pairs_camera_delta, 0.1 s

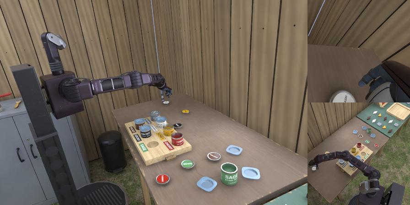R 88 -29 1469, 12 93 36, 56 -36 74, 44, tips 12 1 105, 13 78 106, 5 37 63, -8 34 56, -18 33 50. Base. Camera 1374, -12 -92 -36

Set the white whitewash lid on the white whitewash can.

position x=+0 y=+11 z=+5 grip=-1 thumb thumb_x=+0 thumb_y=+2 thumb_z=+0 index index_x=+0 index_y=-1 index_z=+0 middle middle_x=+0 middle_y=-1 middle_z=+0 ring ring_x=-1 ring_y=+0 ring_z=-1 little little_x=+0 little_y=+0 little_z=+0
